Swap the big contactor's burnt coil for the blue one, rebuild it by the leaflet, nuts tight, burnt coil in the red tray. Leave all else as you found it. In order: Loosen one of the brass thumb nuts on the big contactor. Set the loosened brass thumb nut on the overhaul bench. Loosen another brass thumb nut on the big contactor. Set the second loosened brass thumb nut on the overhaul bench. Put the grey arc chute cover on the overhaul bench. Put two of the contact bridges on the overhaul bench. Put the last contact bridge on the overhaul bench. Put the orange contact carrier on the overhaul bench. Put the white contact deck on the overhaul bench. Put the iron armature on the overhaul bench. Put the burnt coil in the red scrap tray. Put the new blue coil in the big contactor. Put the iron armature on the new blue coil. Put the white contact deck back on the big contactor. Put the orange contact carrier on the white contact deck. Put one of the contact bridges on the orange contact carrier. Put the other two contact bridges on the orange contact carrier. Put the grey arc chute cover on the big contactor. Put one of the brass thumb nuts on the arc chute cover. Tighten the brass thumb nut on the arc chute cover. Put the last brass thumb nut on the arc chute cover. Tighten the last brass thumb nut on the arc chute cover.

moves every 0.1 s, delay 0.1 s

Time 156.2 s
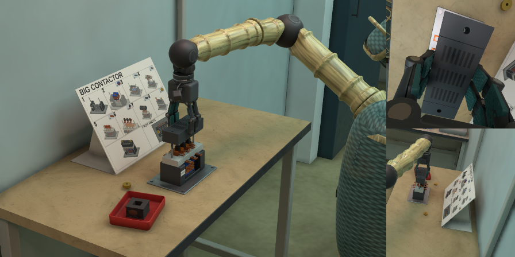C523 R497686689500600500413500550057e585630772

R501506500
hold
hold
hold
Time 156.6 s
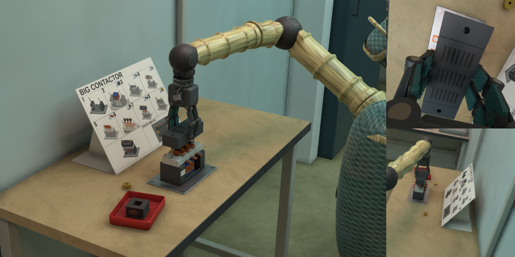C523 R497689689500600500413500550057e584632772

R500504500
R500509500
R500517500
R500521500e497510505
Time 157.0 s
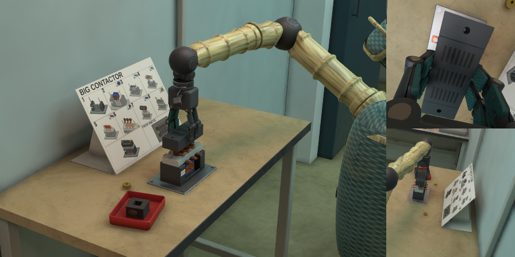C523 R497692689500600500413500550057e584633773

R500518500
R500512500
R501506500500500501500
hold
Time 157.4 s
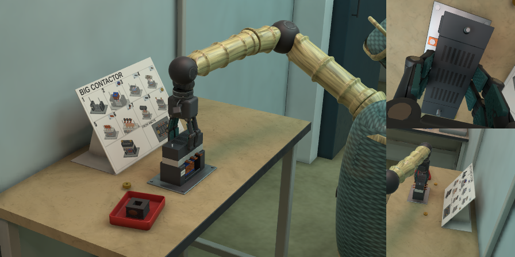C523 R497699689500600500413500550058e583636774

hold
hold
R500501500500500500516
hold
hold
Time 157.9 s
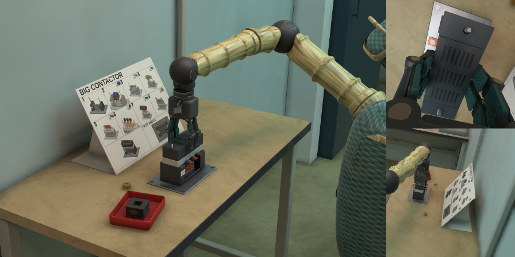C523 R498699689500600500413500550064e582636774

hold
R500496500
R500490500
R500482501500499500500
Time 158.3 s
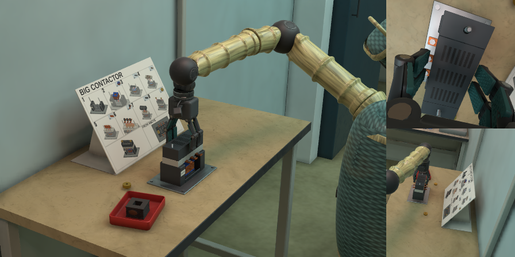C523 R497698689500600500413500550074e583635774

R501476503500497500500e505494500
R503477511500491500500e508499507
R506484524500482500500e512504516
R508492537500473500500e517511526
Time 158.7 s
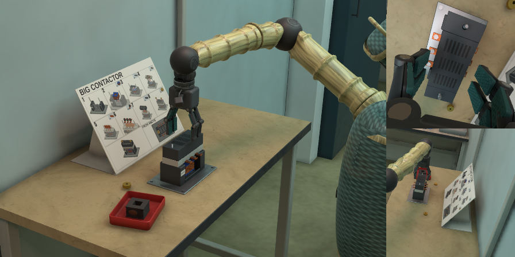C523 R498689693500600500409500541074e587634777

R510501546500466500500e519520532
R511509550500462500472e522525535
R512515551500462499500e523526534
R512518549500462499500e523527532
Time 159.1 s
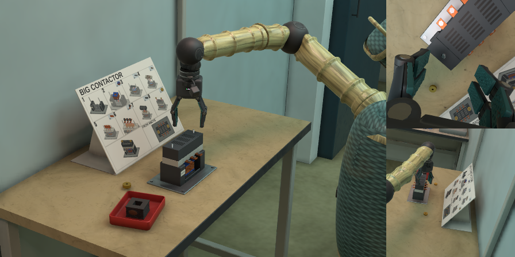C523 R502690710499600500400499498073e594641788

R511521548501463500500e524527530
R510525546501465500500e523527527
R510529543500466500500e522527524
R508532536500472500500e519526520
